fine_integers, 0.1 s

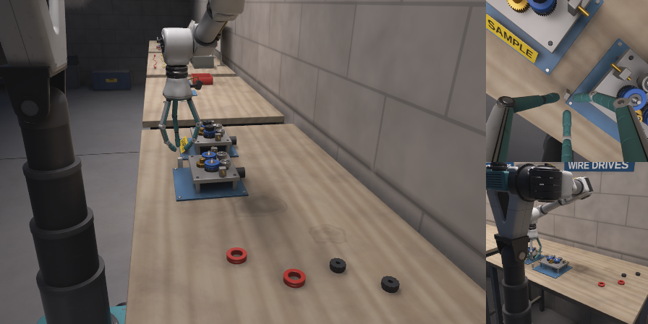R 290 203 889, -1 0 -100, 20 -98 0, 27, tips 0 -21 199, 16 9 199, -17 10 198. Base. Camera 308 -872 1281, 15 91 -38, 99 -15 2
28985,20252,88908,-31255,-3141,84,2688,0,-2145,19862,1632,942,19853,-1669,952,19845,0,0,0

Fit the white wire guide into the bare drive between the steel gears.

29042,20284,88939,-28885,-12254,-26,2643,0,-2245,19962,1732,942,19953,-1769,1052,19945,-4,5,0
